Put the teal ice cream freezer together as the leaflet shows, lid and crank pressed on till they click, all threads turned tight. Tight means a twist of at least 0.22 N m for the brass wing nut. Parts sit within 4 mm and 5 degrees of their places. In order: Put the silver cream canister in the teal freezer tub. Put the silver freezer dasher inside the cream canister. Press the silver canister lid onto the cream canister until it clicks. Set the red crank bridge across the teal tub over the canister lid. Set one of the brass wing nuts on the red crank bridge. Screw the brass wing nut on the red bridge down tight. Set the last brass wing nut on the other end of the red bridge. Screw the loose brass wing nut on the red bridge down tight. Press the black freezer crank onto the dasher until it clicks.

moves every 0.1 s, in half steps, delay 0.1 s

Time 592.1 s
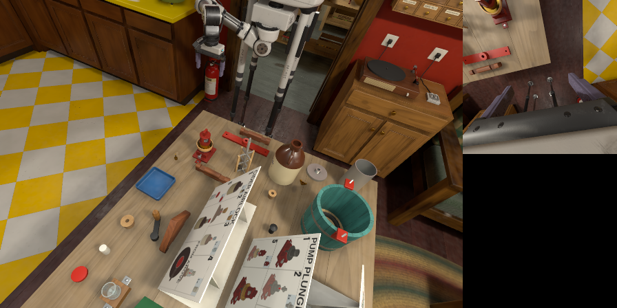C550 R494645491500600500410500544110e480605578

hold
R500496500
R500482500e500482500
R500464500e500464500
R500450500e500452500
R500446500e501452499
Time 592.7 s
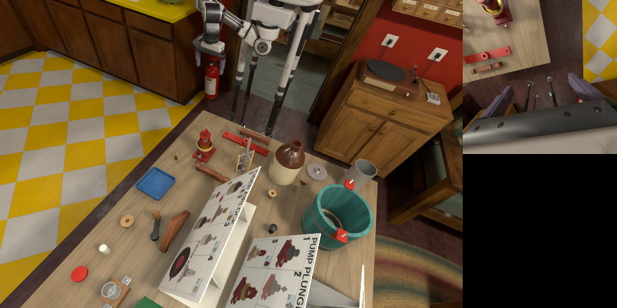C550 R494640490500600500410500544110e481599578

R500448500e501454499
R500454500e500456500
R500456500e500456500
R500458500e500456500
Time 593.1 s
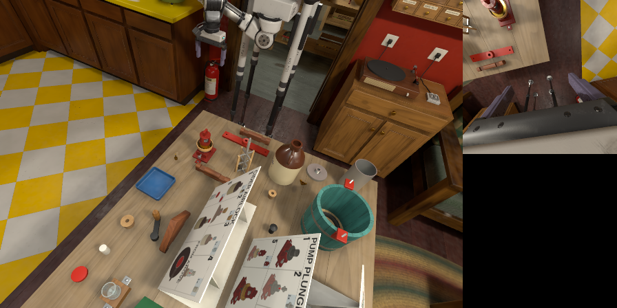C550 R494628491500600500410500544110e481590578

R500468500e499460501
Re497476503
hold
hold
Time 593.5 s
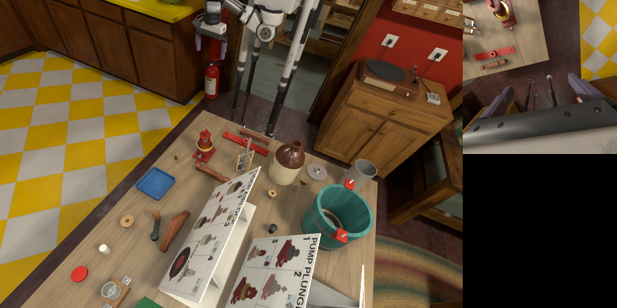C550 R494624491500600500410500544110e480585578

hold
hold
hold
B500501500
B501504499
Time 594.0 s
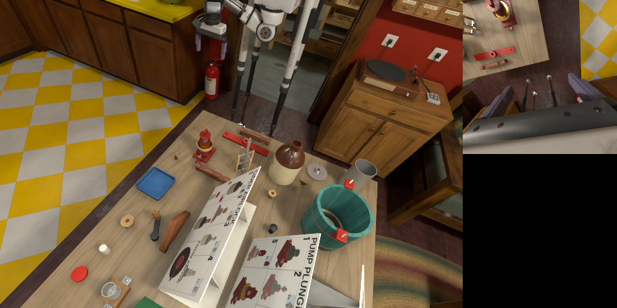C550 R494624491500600500410500544110e481585578

B503508497
B505513496
B506517495
B508521494
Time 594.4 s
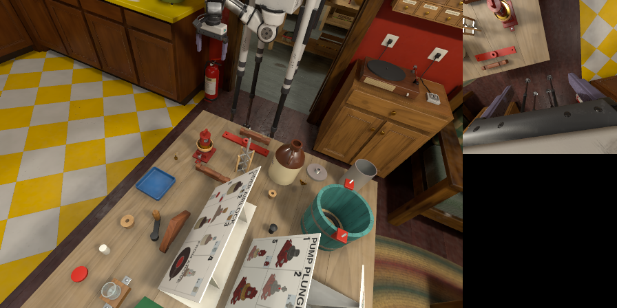C550 R495624489500600500410500544110e484585576

B509525492
B511530491
B512533490
B513536490
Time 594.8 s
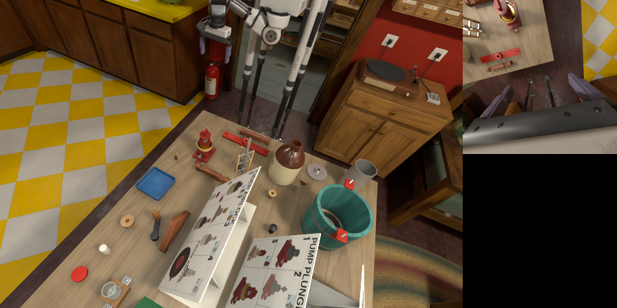C550 R500624483500600500411500546110e491585570

B514538489
B515541488
B516543487
B516545486
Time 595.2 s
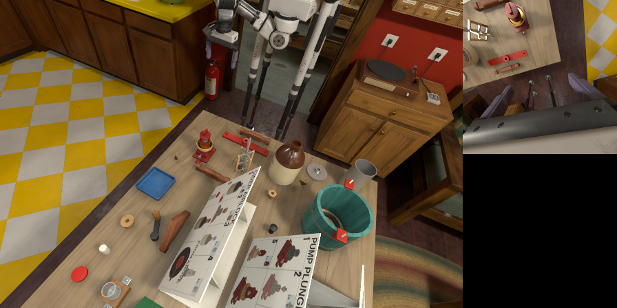C550 R507624473500600500413500549110e501585560

B517546486
B517547486
B517547486
B517547486
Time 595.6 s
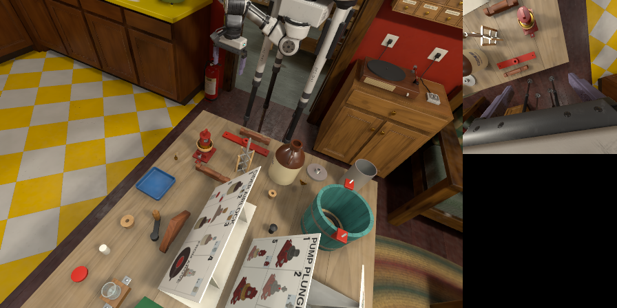C550 R516624462500600500415500552110e513585550

B517547486
B517546486
B517544487
B516542487
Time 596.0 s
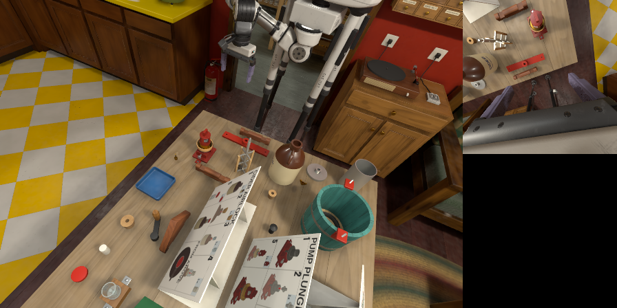C550 R523624451500600500417500556110e524585538

B515540488
B514538488
B513535490
B511532491
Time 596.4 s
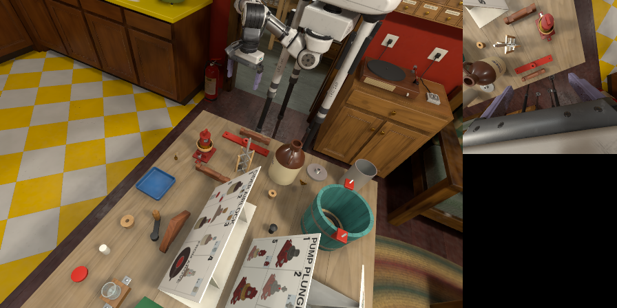C550 R529624441500600500419500559110e532585528

B510528492
B509524492
B507520493
B506516495
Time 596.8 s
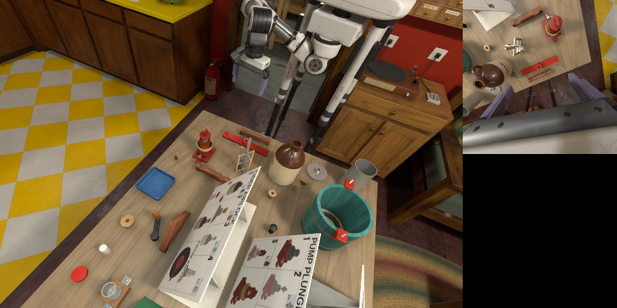C550 R533624434500600500420500560110e538585522

B504512497
B503508498
hold
hold
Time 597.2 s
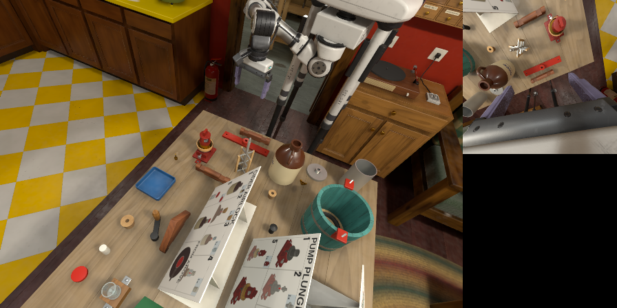C550 R535624431500600500421500561110e540585519

hold
R527508493
R556516482
R585524474
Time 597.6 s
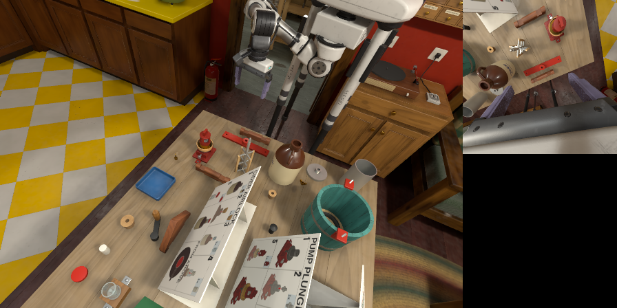C550 R538625430500600500421500561110e540584518

R597526472
R607530471e483512455
R607530471e481516445
R606530469e484510439
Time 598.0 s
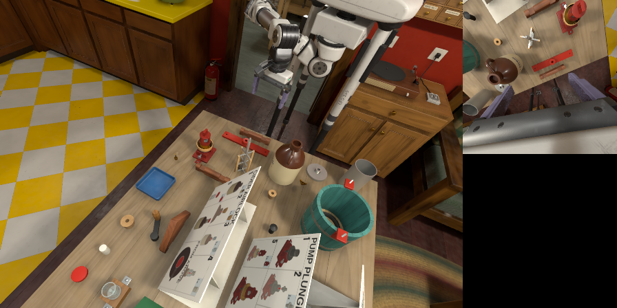C550 R558631424499600500421499561110e537585510

R606530469e484516425
R609530469e486514417
R607530468e494506412
R606530469e496514401
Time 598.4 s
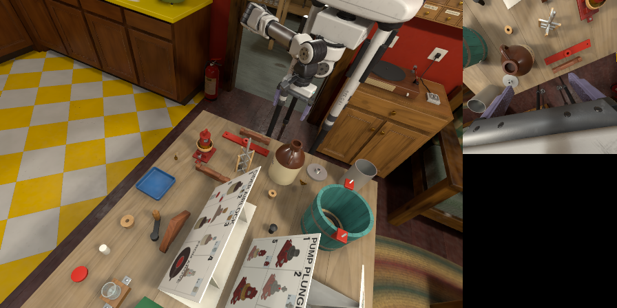C550 R579637418499600500421499561110e535587494

R606530469e502516395
R606532469e513506392
R606532469e519518384
R609530469e526520382
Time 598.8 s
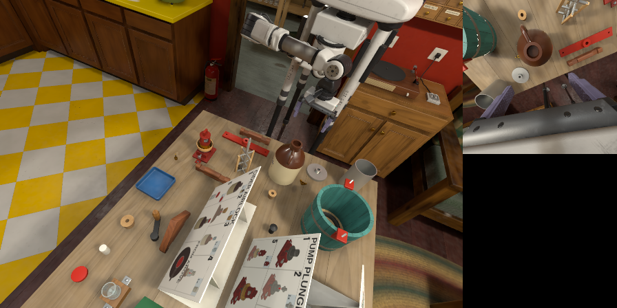C550 R600643411499600500421499561110e537589471

R609530469
R606530469
R606530469
R606530469
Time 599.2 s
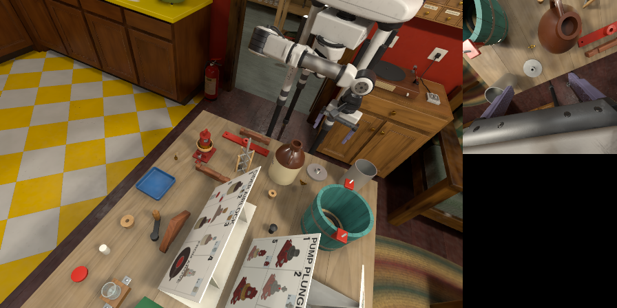C550 R622650405499600500421499561110e546589448

R606530469e567530395
R607530471e571540399
R607532471
R606530469
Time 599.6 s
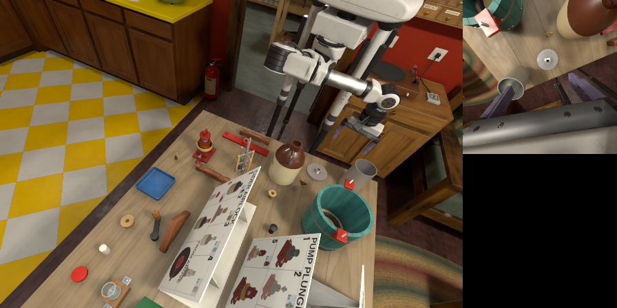C550 R644656398499600500421499561110e561594428

R604532471
R593540474
R575548478
R544552487
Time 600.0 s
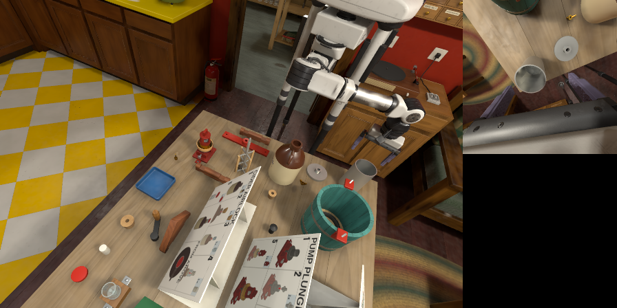C550 R664663392499600500421499561110e578598415

R517550494
R503536500
R500520500
R500508500
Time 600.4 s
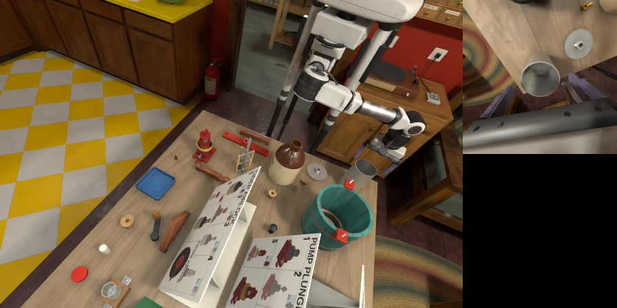C550 R668672391500600500421500561110e581601413

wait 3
R500500500
hold
hold
R503526506
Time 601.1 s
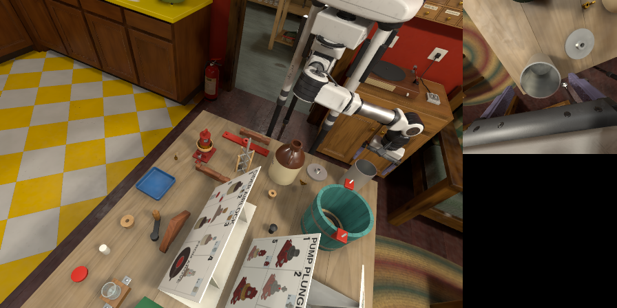C550 R668673391500600500421500561110e580602413

R504552510
R504564510
R503554503
R500534500
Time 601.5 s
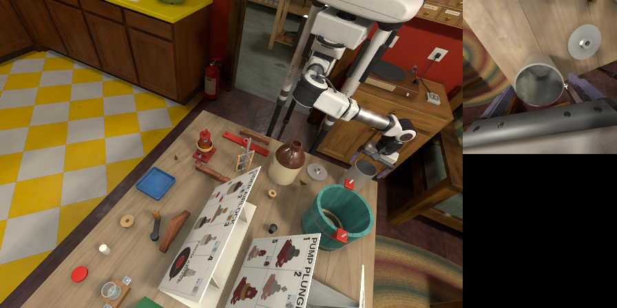C550 R668683392500600500421500561110e582607411

R500516500
hold
R500500500
hold
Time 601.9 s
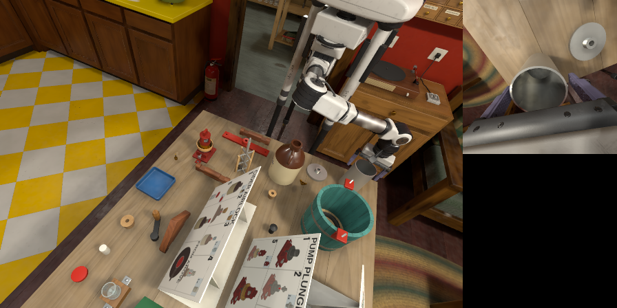C550 R668685392500600500421500561110e582608411

R500500500500500500460
R500500500500500500460
R500500500500500500460
hold
R500500500500500500460
R500500500500500500460
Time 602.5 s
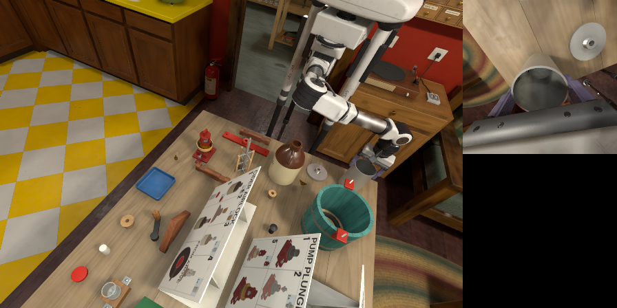C550 R668685392500600500421500561090e582608411

R500500500500500500490
R500500500500500500490
R500500500500500500490
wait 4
R500472500
R499442499
R496410493
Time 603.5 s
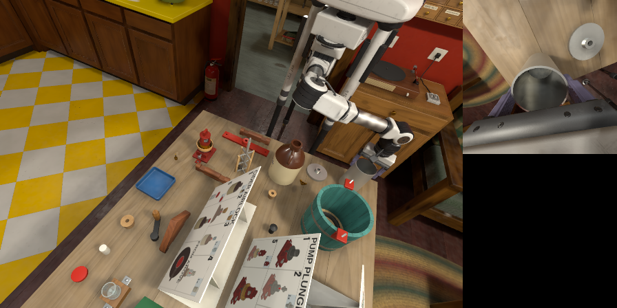C550 R668680392500600500421500561090e581605412

R490396487
R484388479
R479390473
R477392472
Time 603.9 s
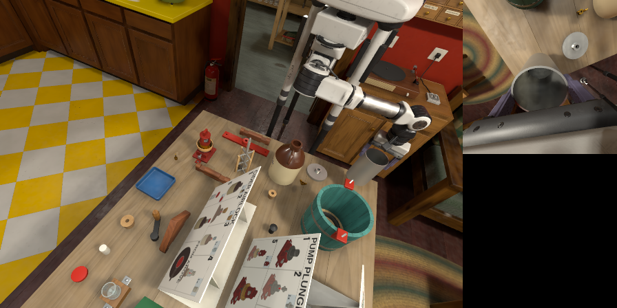C550 R665659389500600500421500561090e579595416

R477392472
R477392472
R477394472
R473402468
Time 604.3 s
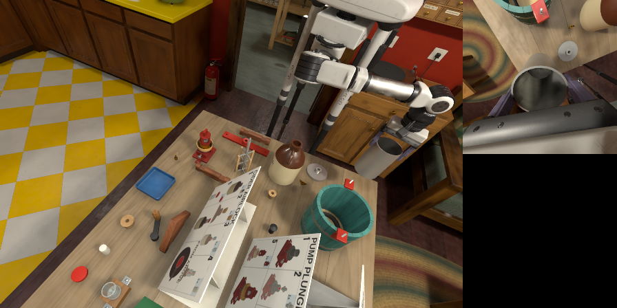C550 R660637383500600500421500561090e578587419

R467410462
R461424454
R456440445
R447460437
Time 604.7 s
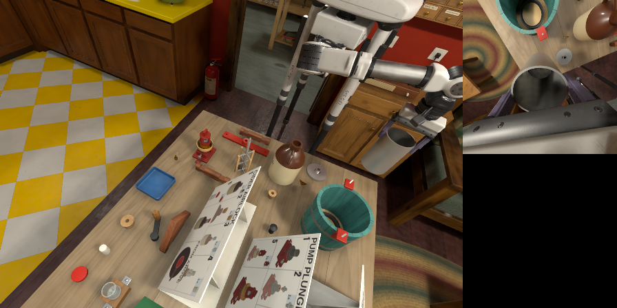C550 R653621375500600500421500561090e578582422

R439474428
R431486421
R430496417
R431508416
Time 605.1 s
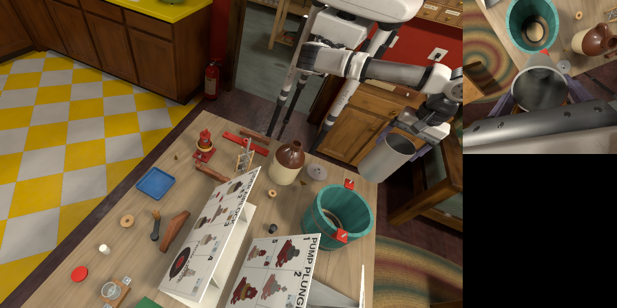C550 R639618359500600500421500561090e578584421

R431518416
R433530420
R437538427
R450536442
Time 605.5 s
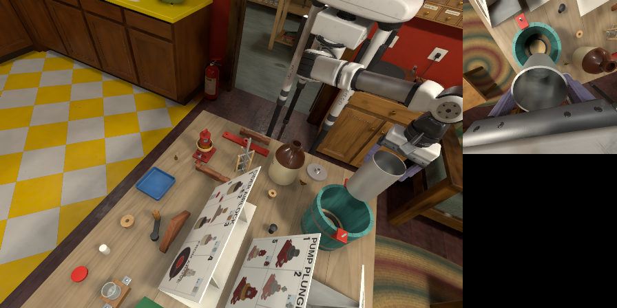C550 R626623344500600500421500561090e580589418

R466526458
R481516476
R490508487
hold
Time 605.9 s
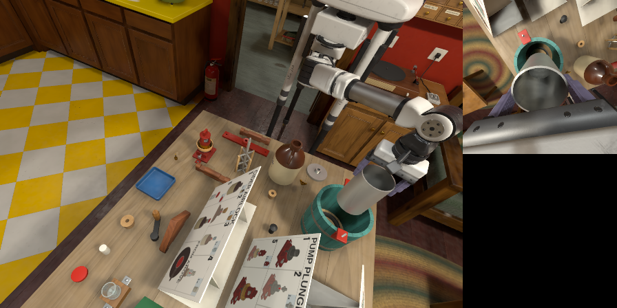C550 R620627337500600500421500561090e581591416

R499500496
hold
hold
hold
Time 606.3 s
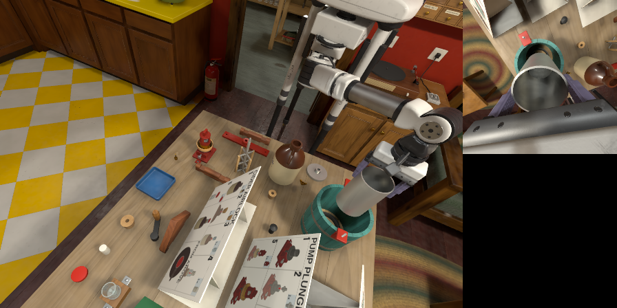C550 R620627337500600500421500561090e581592416

R509526506
R516556507
R514586506
R509598503
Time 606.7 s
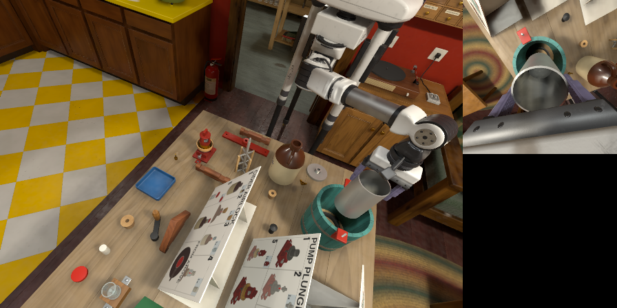C550 R623640338500600500421500561090e579596415

R503608503
R500610503
R501608501
R501604501
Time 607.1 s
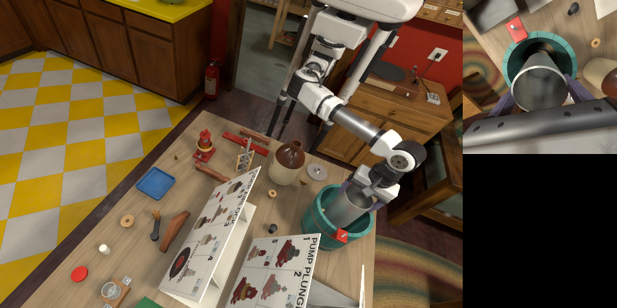C550 R623660338500600500421500561090e575607415

R501584501
R499564501
R499546501
R500538500
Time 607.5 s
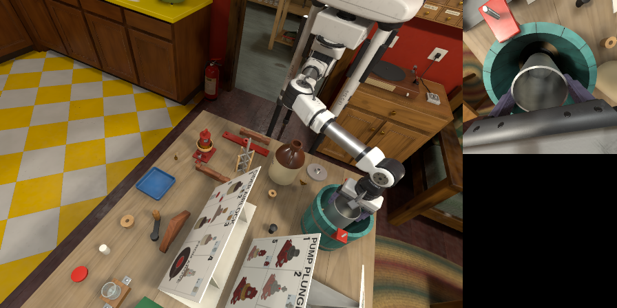C550 R623675338500600500421500561090e574614414

R500534500
R500530500
R500518500
hold
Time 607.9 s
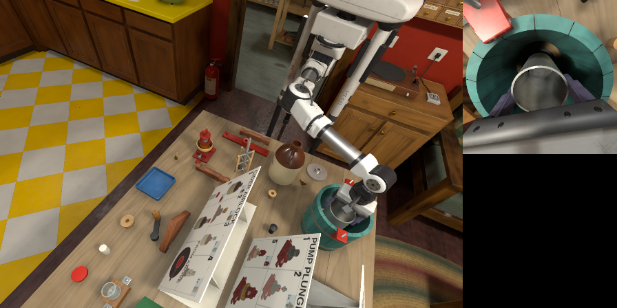C550 R623680338500600500421500561090e574617414

hold
R500506500500500500516
hold
hold
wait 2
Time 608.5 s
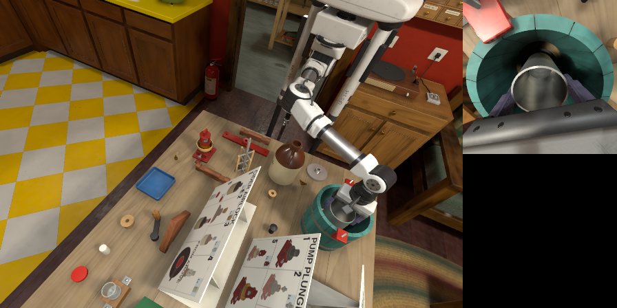C550 R623681338500600500421500561100e574617414

hold
hold
hold
R500484500
R500454500
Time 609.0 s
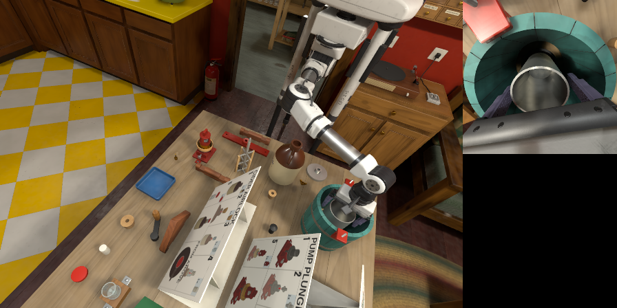C550 R623680338500600500421500561106e574617414

R499424501500500500497
R493404504
R475414520500500500491
R442442544
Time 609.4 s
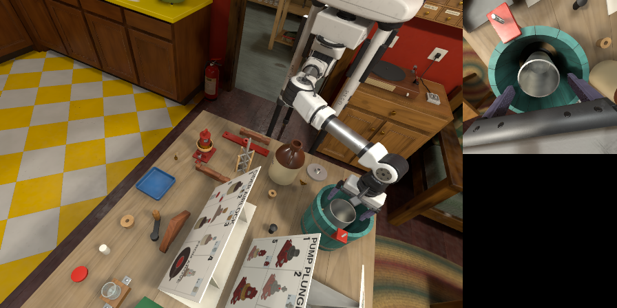C550 R621663339500600500421500561097e572608416

R417472564500500500494
R406482573
R409484573501500499494
R409482573
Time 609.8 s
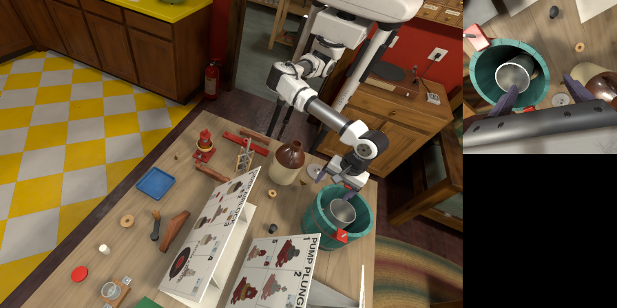C550 R604658353500600499421500561085e555605430

R407484574501500499494
R407484574
R409484573501500501494
R407482572
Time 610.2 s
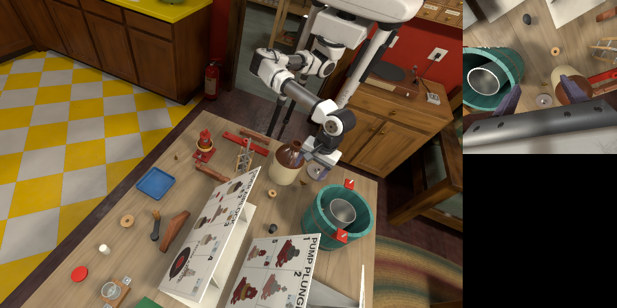C550 R583655370500600499421500561073e542603448

R407482572500500500494
R407482572
R409484573501500499494
R409484573
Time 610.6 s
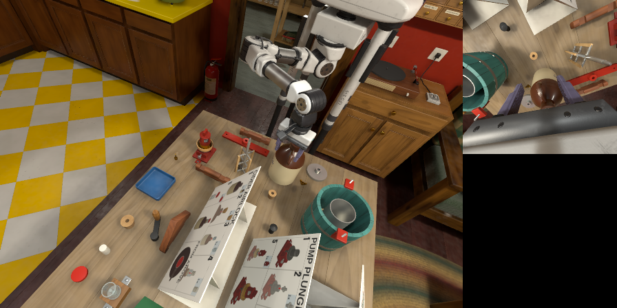C550 R567651383500600499421501561061e534602468

R409484573501500501494
R407482572
R413490569501500501495
R423500562
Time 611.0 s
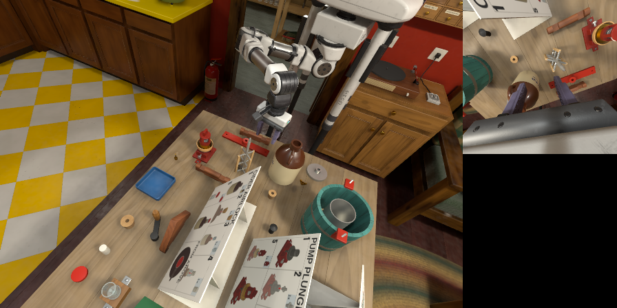C550 R547648400500600500421500561050e530602486

R442520544
R469538523
R490544507
R500532500
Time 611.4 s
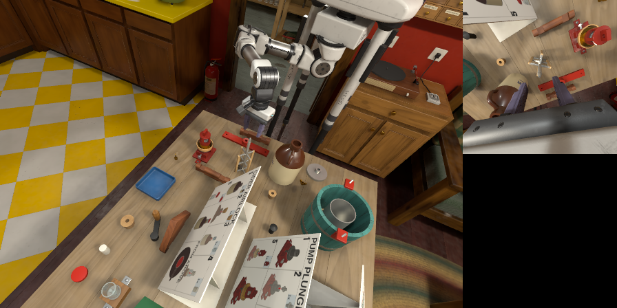C550 R541654404500600500421500561050e529606494

R500516500
R500506500
hold
hold
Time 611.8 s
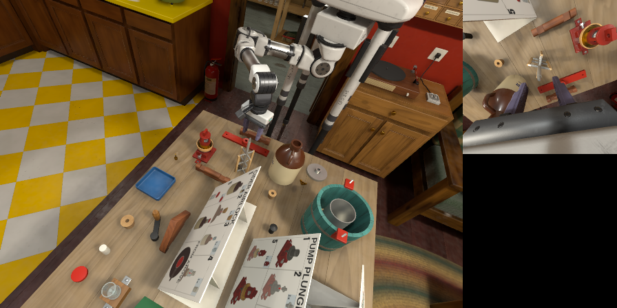C550 R541657404500600500421500561050e529607494

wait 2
R500522500500500500492
R500548500500500500482
R499568499
R499570499500500500476
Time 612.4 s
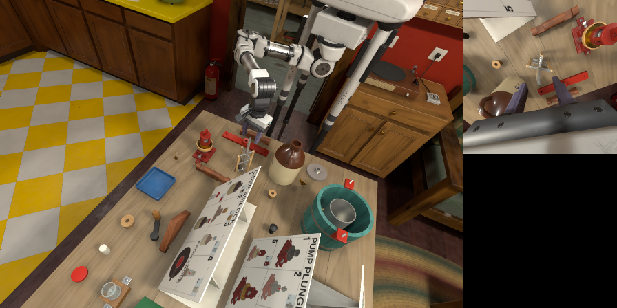C550 R540665404500600500421500561043e529611494

R500562500
R500550500
R499530499
R500514500
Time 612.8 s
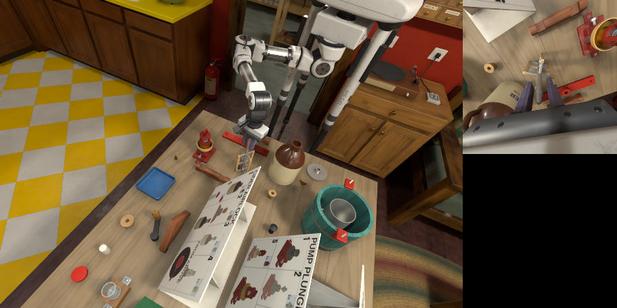C550 R540675404500600500421500561026e528616494

hold
hold
R500500500500500500474
hold
hold
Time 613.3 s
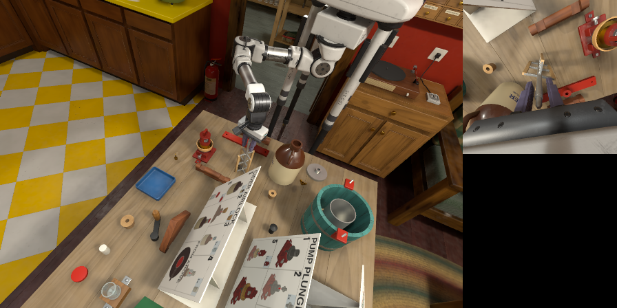C550 R540675404500600500421500561024e528616494

hold
hold
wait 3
R500472500
R501440499
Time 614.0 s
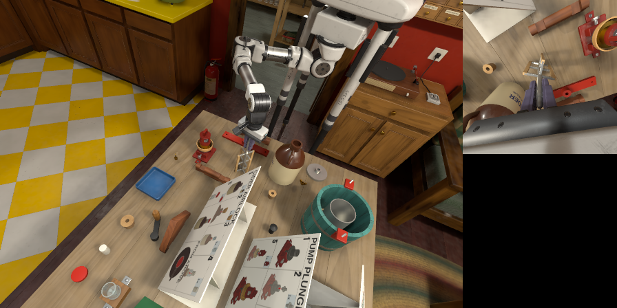C550 R540675404500600500421500561011e528616494

R508412491500496500500
R521402484500492500500
R534398471500488500500
R544400464500486500500
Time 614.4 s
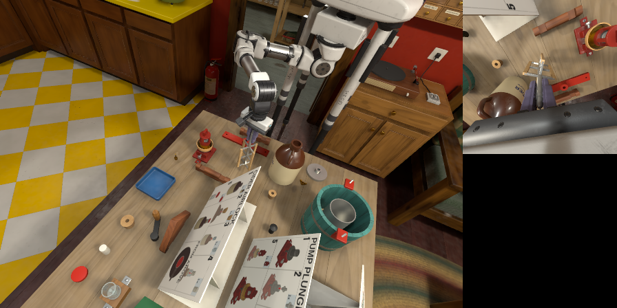C550 R543658402500600500419500558011e529606490

R548402463500486500500
R548404463500484500500
R548404463500484500500
R546404461500484500500
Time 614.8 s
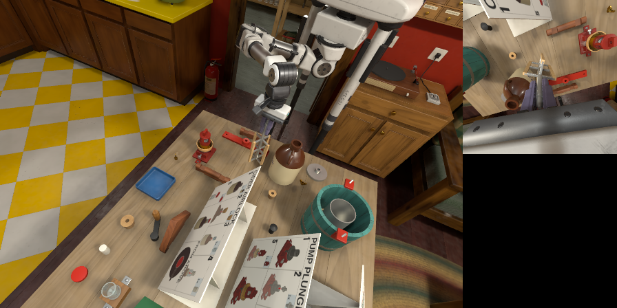C550 R553638394500600501413500549011e533596479

R548406460499484501500
R551412460499484501500
R558428456500484500500
R563446450500484500500
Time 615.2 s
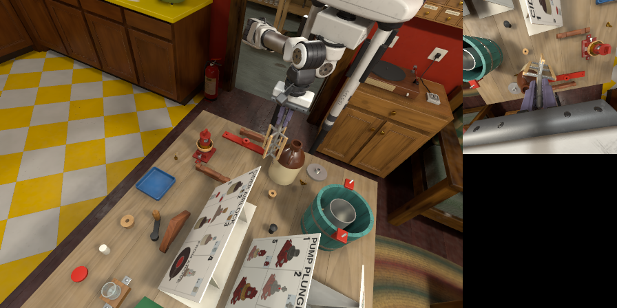C550 R563620386500600500408500539011e538587467

R573472440499486499500
R580490436499486499500
R587504431500484500500
R588508430499484501500
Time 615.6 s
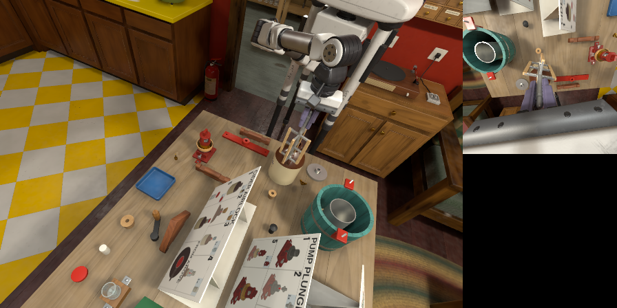C550 R578614374501600500404500529011e547585451

R591510430499484501500
R590512431500484500500
R588512430500484500500
R588510430500484500500
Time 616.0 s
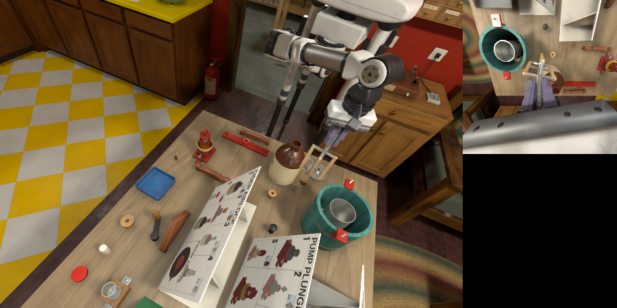C550 R596617360500600501402500518011e559586435

R588510430499484499500
R588510430499484499500
R586514433499486501500
R579516440499486501500
